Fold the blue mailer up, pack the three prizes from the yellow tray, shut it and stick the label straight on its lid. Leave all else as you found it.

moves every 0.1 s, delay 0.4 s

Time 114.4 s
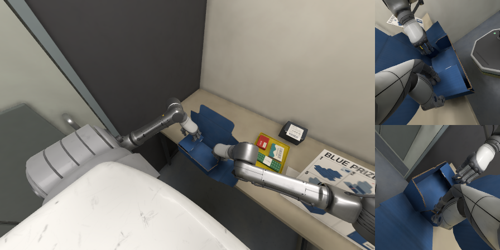C550 R551664327522597514420510559000t517540634i524554635m506554634r489552629e624593250 L508656359494598520415484551025t517464631i524423634m506422634r489413632e422625317 E539550

Rt507526489 L499514503494505498500i500493501
Rt507526489 L497514504494503498500
Rt507526489m500495498 L495514504495502498500i500502500
Rt507526488m500495497 L494513505495501498500i500505500
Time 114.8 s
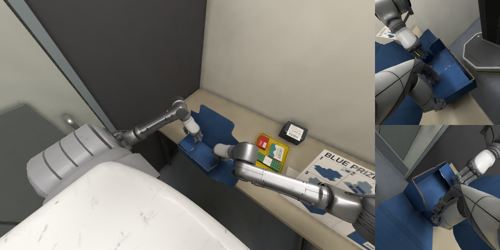C550 R551664327522597514420510559000t517540634i524554635m507554634r489552629e624593250 L510659360498598517426487566055t513484634i525412635m507414635r489413631e425622323 E539550

Rt507526488 L493512505496500498500
Rt507526489m500496498 L492511506496500499500i500503500
Rt507526489 L491510507497500500500
Rt507526489 L492507506498500500500i500502500
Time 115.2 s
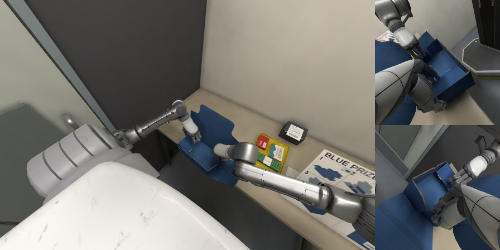C550 R551664327522597514420510559000t517540634i524554635m507554634r489552629e624593250 L508665361502600509429495570056t513485634i525411636m506414635r489413631e425622323 E539550

Rt507526489 L495504503
Rt507526489 Li500503499
Rt507526489 Lm500501500
Rt507526489 L500499499
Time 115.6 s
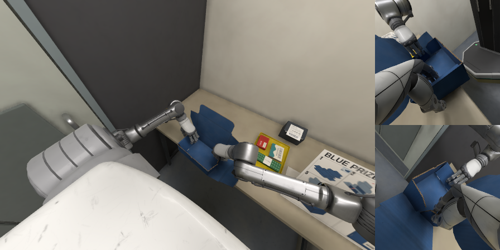C550 R551664327522597514420510559000t517540633i524554635m507554634r489552629e624593250 L505669364504600504428500570056t513485634i525413636m506413635r489413631e425622323 E539550

Rt507526489 L500500500t500497500i500501500r500503500
Rt507526489 L500503501500501500500t501495500i500500501r500505500
Rt507526489 L500506502r500505500e507503500
Rt507526489 L500507502t501496500r500501500
Rt507526489 L500506502t501496500
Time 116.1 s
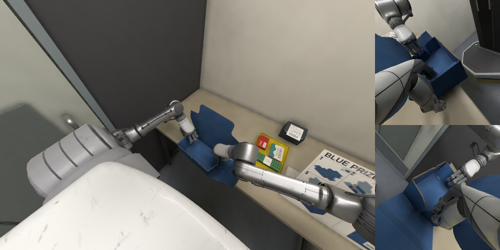C550 R551664327522597514420510559000t517540634i524554635m507554634r489552629e624593250 L505670364504600504428500570055t513485634i525413635m506413635r489413632e424622323 E539550

Rt507526489 Lt501496500
Rt507526489 Lt501496500
Rt507526489r499500500 Lt501497500
Rt507526489 Lt501497500
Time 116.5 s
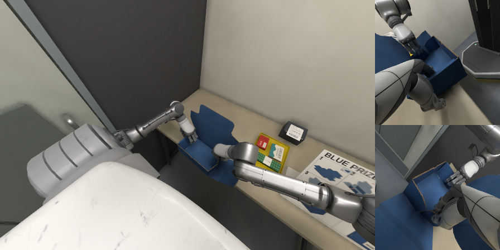C550 R551665327522597514420510559000t517540634i524554635m507554634r489552629e624593250 L505672365504600504429500570050t514480634i525413636m506414635r489416632e426623323 E539550

Rt507526489 Lt500497500
Rt507526489 Lt500497500
Rt507526489 Lt500497500
Rt507526489 Lt500497500
Rt507526489 Lt500497500
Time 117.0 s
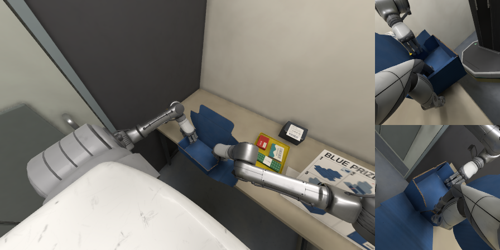C550 R551665327522596514420510558000t517540634i524554635m507554634r488553630e624593250 L505673365504600504429500570044t515473634i525413636m506414635r489416632e426623323 E539550

Rt507526489
Rt507526489 Lt500497500
Rt507526489
Rt507526489 Lt500498500
Rt507526489 Lt500498500
Rt507526489
Rt507526489 Lt500498500
Rt506526489 Lt500498500
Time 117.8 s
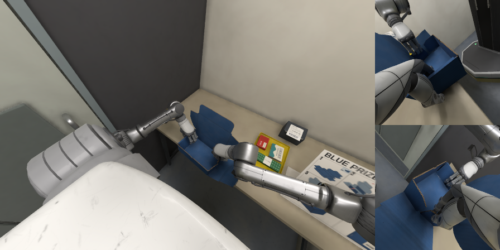C550 R551665327522596514420510558000t517540634i524554635m507554634r488553630e624593250 L505673365504600504429500570038t516467634i525413636m506414635r489416632e426623323 E539550

L500499500t500498500
Lt500498500
L500498499t500498500
Lt500498500
Lt500498500
Lt500498500
L500498499t500498500
Lt500498500
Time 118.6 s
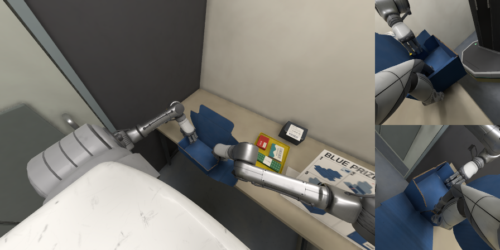C550 R551665327522596514420510558000t517540634i524554635m507554634r488553630e624593250 L505672365504600504429500570034t516463634i525413636m506413636r489416632e426623323 E539550

Lt500498500
Lt500498500
Lt500498500
Lt500498500
Lt500498500
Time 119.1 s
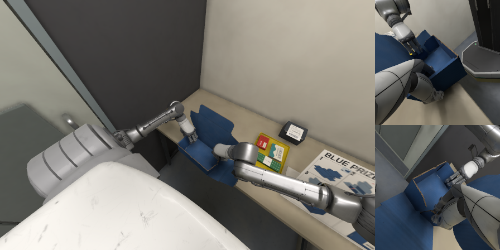C550 R551665327522596514419510558000t517540634i524554635m507554634r488553630e624593250 L505672365504600504429500570031t517460634i525413636m506413636r489416632e426623323 E539550

Lt500498500
Lt500498500
Lt500498500
Lt500498500
Lt500498500
Lt500498498i500503499m500502499
Lt501489495i499509499m500505499r500502499
Lt502478489i499515497m500508498r500504499
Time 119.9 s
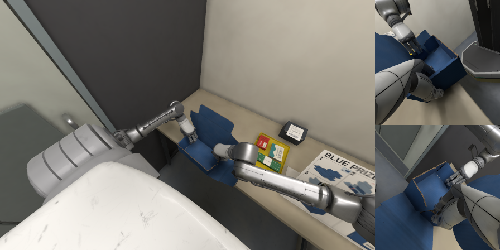C550 R551665327522596514420510558000t517540634i524554635m507554634r488553630e624593250 L505672365504600504429500570026t518455634i525413636m506413636r489416632e426623323 E539550

Lt503474487i499517497m500509498r500505499
Lt502476487
Lt502476488m500507499r500504500
Lt502477489i499514498m500506499r500504500
Rt505525489r501500500 Lt501478489
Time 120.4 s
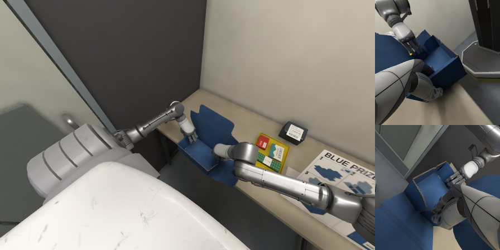C550 R551665327522596514420510558000t517540634i524554635m507554634r488553630e624593250 L505672365504600504429500570019t518451632i525417635m506417635r489418631e426623323 E539550

Lt501478489m500506499r500504500
Lt501478489i499513497
Lt501477489r500504499
Lt501478489m499505499r500504499
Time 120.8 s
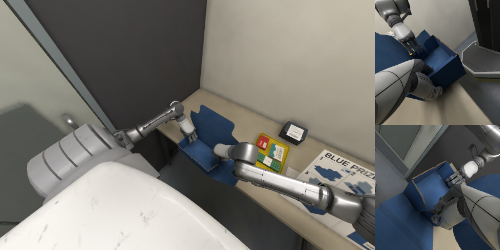C550 R551665327522596514420510559000t517540634i524554635m507554634r488553630e624593249 L505672365504600504429500570012t519448631i525421635m507420634r489421631e426623323 E539550

Lt500480490i498512498m499505499r500504499
Lt500481490i498512497m500505499r500503500
Lt500481490
Lt500480490i499512497m500505499
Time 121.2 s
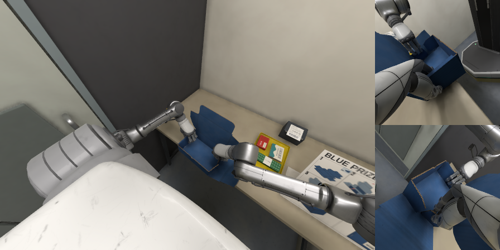C550 R551665327522596514420510559000t517540634i524554635m507553634r489553630e624593249 L505672365504600504429500570005t520445631i525424634m507423634r489424631e426623323 E539550

Lt500480490r500503499
Lt499479490i499512497r500504499
Lt499479489i499513497m500506498
Rt504523491i497483492 Lt499482491i499511497m500505498r500503500
R500500499i497484492m499497498 Lt498484493i499510498
R503500502501499500500t504521492 L503498501500499500500t498486494i499509498m500504499
R509500509501497500500i498485493r500501501 L507498505500497500500t497486494
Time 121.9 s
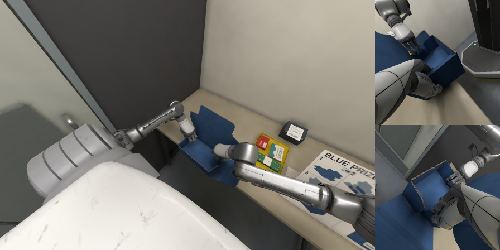C550 R551665327522596514420510559000t517540634i524554635m507553634r489553630e624593249 L505672365503600504429500571004t520445632i525424635m507424634r489425631e426623323 E539550

R515500516500495500500t504520493 L510498508500495500500t497487494i499508498r500504499
R518500520499494500500 L511499509500494500500t497486494
R518500520500494500500m500498499r500499500 L511499509501495500500t497487494
R517500518500494500500t503520493 L510499508501495500500t496487494
R514500514500496500500t503520493i498486493 L508499506501496500500t496487494
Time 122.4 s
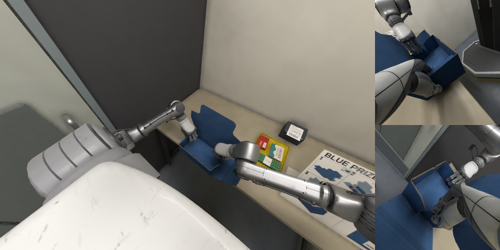C550 R554665330522596515418510556000t517540634i523554635m506553634r489554630e625590251 L507672368503600504427500568005t519445632i525424635m507424634r489425631e428623324 E539550

R508500507 L504500503t496488495
R502500501 L501500500500499499500t496488495
Lt496488495
Lt496488495
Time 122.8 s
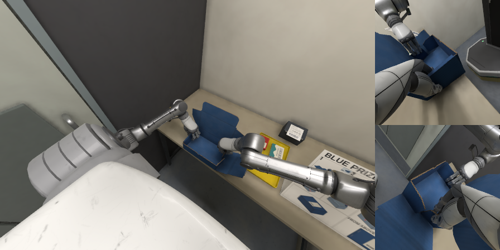C550 R561665338521596516414510550000t517540634i523554635m506553634r489553630e625582256 L510672371503600505422499563005t519445632i525424635m507424634r489425631e431623326 E539550

Rt503519493r500499500 Lt495488495
Lt495488495
Rt501511497i499492497m500499500 Lt495488495
Rt500501500i500499500m500499500r500501500 Lt495488495
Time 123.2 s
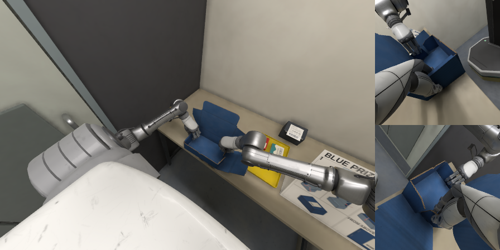C550 R561665339521596516414510549000t517540634i523554635m506554634r489552630e625581256 L511672371503600505422500562005t519445633i525424635m507424634r489425631e431623326 E539550

Rt500499500i500501500m500501500 Lt495488495
Rr500502500 Lt495488494m500505498
Rt500500499i500501500m500502500r500502500 Lt495488494
Rt500500499i500501500m500502500r500502500 Lt495488495
Rt499496500i500505500m500505500r500505500 Lt495488495
Rt499495500i500509500m500509501r500509500 Lt495488495i499507499
Ri501508500r500510501 Lt495487495
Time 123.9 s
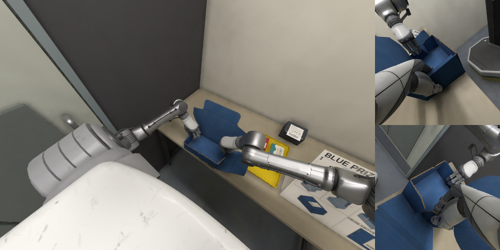C550 R561665339521596516414510549002t516537634i523556635m507555634r489554630e625581256 L511672371503600505422500562005t519445633i525424635m507425634r489425631e431623325 E539550

Rt500499500m500506501 Lt495487495
Lt494487494
Ri501501500 Lt494487494i500508498
Lt494487494
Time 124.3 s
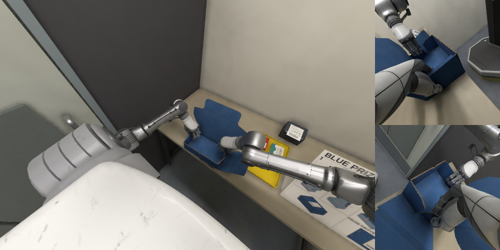C550 R561665339521596516414510549014t516533634i523564635m507563635r489563630e625581256 L511672371503600505422500562005t519445633i525424635m507425634r489425631e431623325 E539550

Lt494487494
Rr500501500 Lt494487494
Lt494487494
Lt494487494
R499499498 Lt494487494
Lt494487494
Lt494487494r500504498
Lt494487494
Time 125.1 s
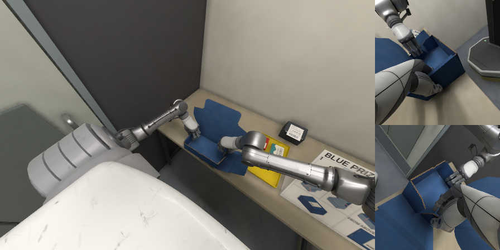C550 R561665339521596516414510549017t516533634i525566635m507565635r489566631e625581256 L511672371503600505422500562005t519445633i525425635m507425634r489425631e431623325 E539550

Lt494487494
R500497499t500498500i500503500m500503500r500503500 Lt494487495r500503499
R500487498t499494500i500506500m500507500r500506500 Lt494487495r500502499
R500475498t499491500i500509500m500510500r500509500 Lt494486494
R497471498501503501500t499492500i500508501r500508500 Lt494486494
R493475497502507502500 Lt494486494
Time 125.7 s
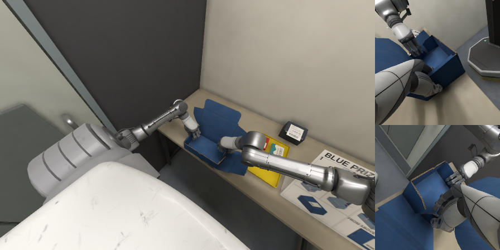C550 R561665338521596516414510549018t516532634i525566635m507566635r489567631e625581256 L511672371503600505422500562005t519446633i525425635m507425634r489426630e431623325 E539550

R485482495502513503500t500499500i500502500r500502500 Lt494487494
R478489493503519504500t500501500 Lt494487494
R472493491504524506500t500502500 Lt494487494
R469495491505527507500 Lt494487494
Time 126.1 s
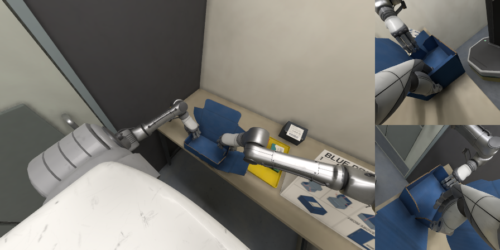C550 R559655338520597517416508553036t514523634i525576636m507576635r489577631e627578255 L511672371503600505422500562005t519445633i525425635m507425634r489425630e431623325 E539550

R468495491506529507500 Lt494487494m500505498
R468495491506529506500e464550492 Lt494487494
R467495491506529506500e459544496 Lt494487494
R466495492505529506500 Lt494486494
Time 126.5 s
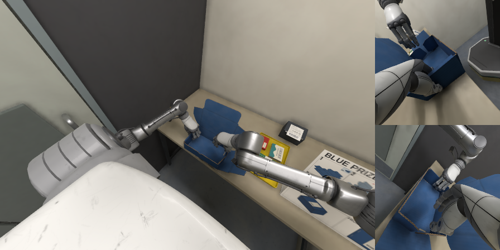C550 R549651335517597515436500577035t514525634i525576635m507576635r489577631e622595250 L511672371503600505422500562005t519445633i525425635m507425634r489425630e431623325 E539550

R462497496505528506500 Lt494487494
R457498501505527506500 Lt494487494
R452499509505525505500e434522517 Lt494486494
R449501517504521504500e440502531 Lt494486494
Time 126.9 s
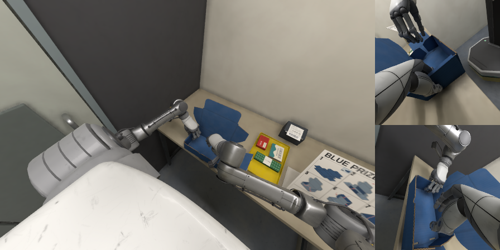C550 R536649333514598516473489596035t514525634i525576635m507576635r489577631e606614248 L511673371503600505422500562005t519445633i525425635m507425634r489425630e431623325 E539550

R449503523502516502500e452482543 Lt494486494
R454504526502511502500e461469546 Lt494486494
R464504522502508501500e470470538 L501499499t494487494
R474504516501505501500e477476527 Lt494487494
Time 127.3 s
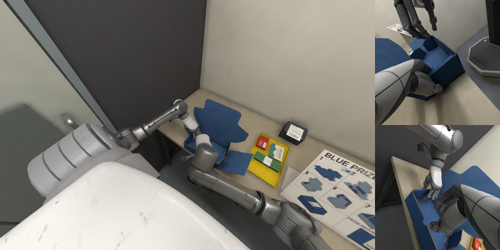C550 R518649337512598517508482598035t514525634i525576635m507576635r489577631e581622254 L511672372503600505422500562005t519445633i525425635m507425634r489425630e432623326 E539550

R484508512e486482519 Lt494487494
R492511510500501501500e493484514 Lt494486494
R498509506e498490508 Lt494486494r501502500
Re500496503 Lt494486494
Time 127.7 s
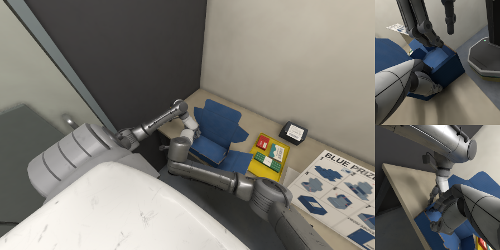C550 R503651346513598517522481596035t514525634i525576635m507576635r489577631e568611269 L511672371503600505422500562005t519445633i525425635m507425634r489425630e432623325 E539550

Lt493486494
Lt493486494
Lt493486494
Lt493486494m500506498r500503499
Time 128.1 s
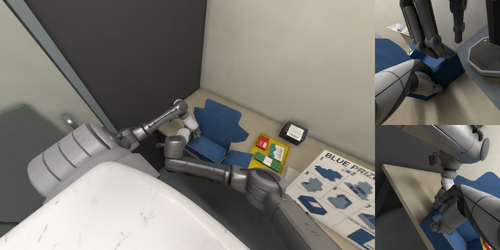C550 R500655349513598516523481596035t514525634i525576635m507576635r489577631e566607273 L511672371503600505422500562005t519445633i525425635m507425634r490425630e432623325 E539550

R500500498 Lt493486494
R500504497501499500500e502498501 Lt493486494
R500509495501497500500e505496502 Lt493486494
R501510495e505495503 Lt493486494
R501509497e503495504 Lt493486494
R502511498e500498502 Lt493486493
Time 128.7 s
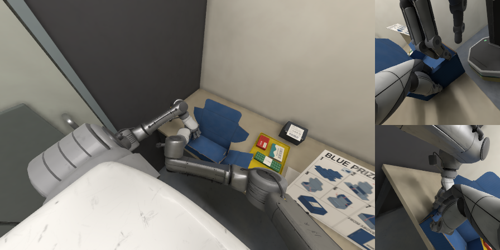C550 R500655349512598517523481596035t514525634i525576635m507576635r489577631e567607273 L511672371503600505422500562005t519445633i525425635m507425634r490426630e432623325 E539550

R502513498e499502499 Lt493486493
R502516497e498504497 Lt493486494i499507499
R502518497m500499503 Lt493486494
R502518497m500498505 Lt493486494
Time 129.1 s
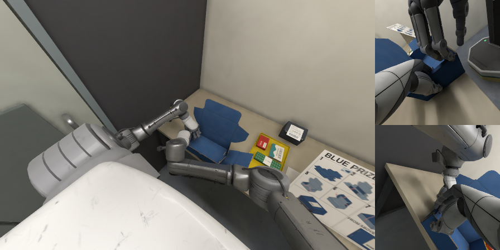C550 R500658348512597519520479596035t514525634i525576635m506577634r489577631e569605275 L511672372503600505422500562005t519446633i525425635m507425634r490426630e432623326 E539550

Lt493486494
Rm500497507 Lt493486494
Rm501496507 Lt493486494
Lt493486494
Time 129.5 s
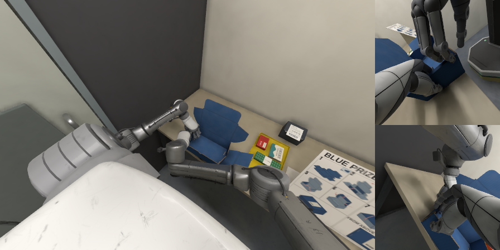C550 R501659349513597521520477595036t514525634i525576635m506578631r489577631e568606275 L511673372503600505422499562005t519446633i525424635m507425634r490426630e432623326 E539550

Rm501496507 Lt493486494
R502517498m501495507 Lt493486493
R502511499 Lt493485493
R501505499 Lt493486493
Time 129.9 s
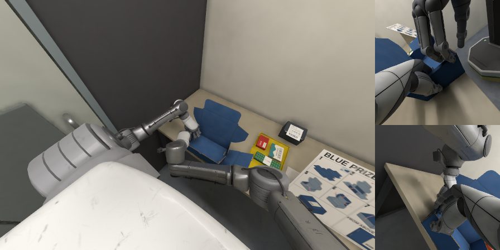C550 R501659349513597522520476595036t514525634i525576635m506578632r489577631e568606275 L511673372503600505422499562005t519446633i525425635m507425634r490426630e432623327 E539550

R500499499m500496505 Lt493486494
R500493497 Lt493486494
R501487494m500499502e505494504 Lt493486494
R503480490m500501500e511487507 Lt493486494i499508498
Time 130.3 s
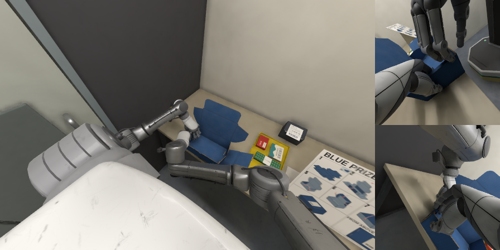C550 R501658349513597522520476595035t514525634i525576635m507575635r489577631e568605276 L511673372503600505422500562005t519446633i525425635m507425634r490426630e432623327 E539550

R509481487499498500500m500503497e518481509 Lt493486494
R516486485499497499500m500503496e524484505 Lt493486494
R526491482498495499500e535490497 Lt493486494
R536492477498493499500e545498487 Lt493486494
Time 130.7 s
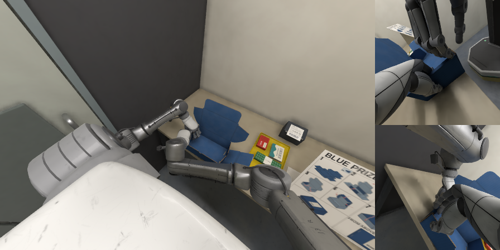C550 R501654347512598518520480596033t514525634i525576635m507573640r489577631e571602276 L511672371503600505422500563005t519446633i525424635m507425634r490426630e432623325 E539550

R544492473498491499500e553499480 Lt493486494
R548492472499491499500e557495476 Lt493486494
R550492473499492500500e559488474 Lt493486494
R552494474499493501500e559485469 Lt493486494i500508498
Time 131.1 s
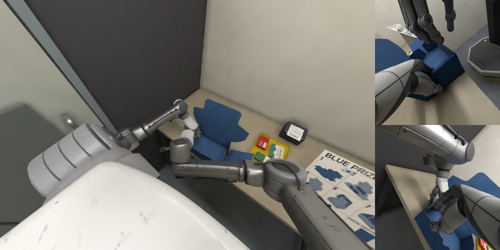C550 R509649341512598517514481597035t514525634i525576635m507576636r489577631e585598275 L511672371503600505422500562005t519446633i525424635m507425634r490426630e432623325 E539550

R553495475498494503500e558485463 Lt493486494
R551497477498495504500e554485459 Lt493486494
R534498485499497503500e535489471 Lt493486494
R515499493e515495487 Lt493486493
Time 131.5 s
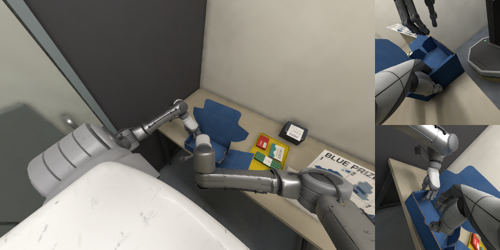C550 R528646330510598518503482598035t514525634i525576635m507576636r489577631e608595264 L511672371503600505422500562005t519446633i525424635m507425634r490426630e432623325 E539550

Re503498499 Lt493486493
R499500499500500500500 Lt493486494
Lt493486494
Lt493486494
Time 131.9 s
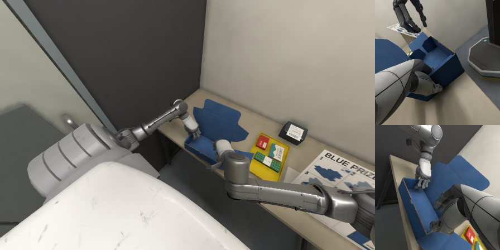C550 R544645323505598517497483599035t514525634i525576635m507576636r489577631e622591253 L511672372503600505422500562005t519445633i526424635m507425634r490426630e431623326 E539550

Lt493486494
R500499499 Lt493486494
Re498508496 Lt493486494
Re494525485 Lt493486494
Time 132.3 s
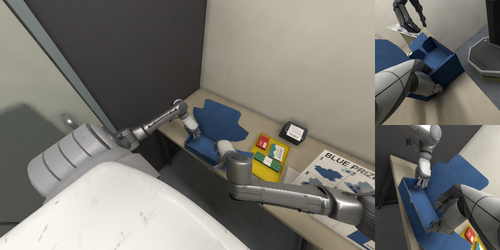C550 R544645323505598517497483599035t514525634i525576635m507576636r489577631e623591252 L511672371503600505422500562005t519446633i526424635m507425634r490426630e432623325 E539550

Re489540476 Lt493486494
Re484545473 Lt493486494
Re480545473 Lt493486493
Re475543474 Lt493486493
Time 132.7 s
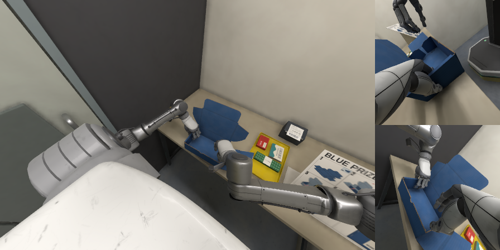C550 R544644323505598517497483599035t514525634i525576635m507576636r489577631e622595250 L511672371503600505422500562005t519445633i526424635m507425634r490426630e431623325 E539550

Re472541474 Lt493486494
Re469538476 Lt493486494
Re477525484 Lt493486494
Lt493486494
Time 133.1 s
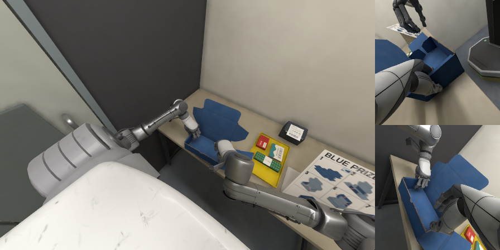C550 R544644323505599516497484599035t514525634i525576635m507576636r489577631e614613239 L511672372503600505422500562005t519445633i526424635m507425634r490426630e431623326 E539550

Lt493486494
Lt493486494
Lt493486494
R504499497 Lt493486493
